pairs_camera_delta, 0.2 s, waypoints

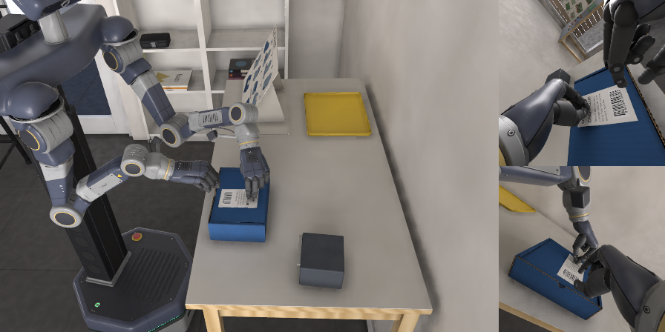R -108 60 1243, 48 62 62, 88 -36 -32, 6, tips 15 32 124, 15 62 126, 7 43 74, -10 40 66, -22 39 60. L 6 82 1262, 7 83 55, -20 -53 82, 0, tips 16 -45 123, 24 -50 125, 7 -48 124, -10 -43 56, -22 -42 51. Base. Camera 1768, -5 -76 -65

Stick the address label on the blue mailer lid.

R: position x=+6 y=+18 z=-24 rotation rx=+1.0 ry=-0.6 rz=+1.8 grip=+1 thumb thumb_x=+0 thumb_y=+1 thumb_z=+0 index index_x=+0 index_y=+0 index_z=+0 middle middle_x=+0 middle_y=+0 middle_z=+0 ring ring_x=+0 ring_y=+0 ring_z=-1 little little_x=+0 little_y=+0 little_z=+0 | L: position x=+1 y=+8 z=+10 rotation rx=+0.8 ry=-0.3 rz=+0.3 thumb thumb_x=+1 thumb_y=-12 thumb_z=-5 index index_x=-2 index_y=+7 index_z=-3 middle middle_x=-1 middle_y=+6 middle_z=-3 ring ring_x=-1 ring_y=+1 ring_z=+0 little little_x=+0 little_y=+1 little_z=+1 | base forward=+0 left=+0 turn_left=+0.0
